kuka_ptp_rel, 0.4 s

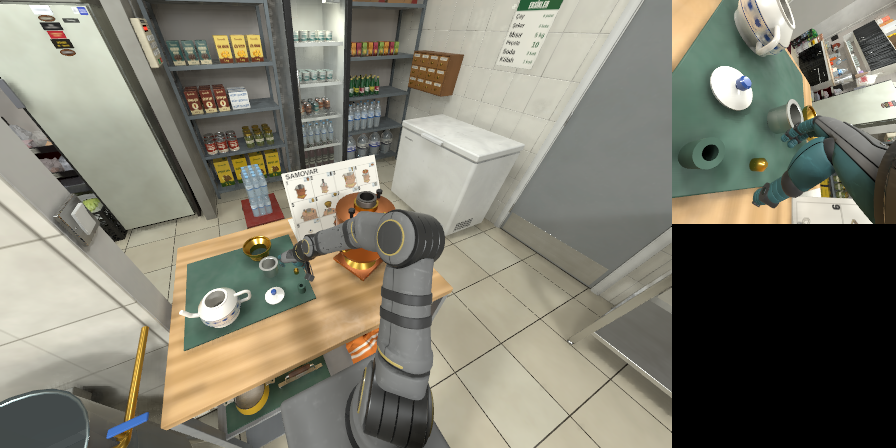R joints 40 36 45 112 -11 6 -58, 540 45 919, 26 -20 -94, 60 80 0, 70, tips 13 -2 105, 18 80 106, 3 81 106. Torso joints 579. Base. Camera 16 123 1559, 68 -31 -66, -42 -91 0

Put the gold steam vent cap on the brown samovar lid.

PTP_REL {A1 -2.23, A2 3.71, A3 -2.95, A4 -0.87, A5 -1.21, A6 -2.91, A7 -0.57}
GRIP(42.0)
SET_thumb({thumb_x 0.1, thumb_y 8.4, thumb_z 0.0})
SET_index({index_x -0.1, index_y -8.0, index_z 0.1})
SET_middle({middle_x 0.1, middle_y -9.1, middle_z 0.0})
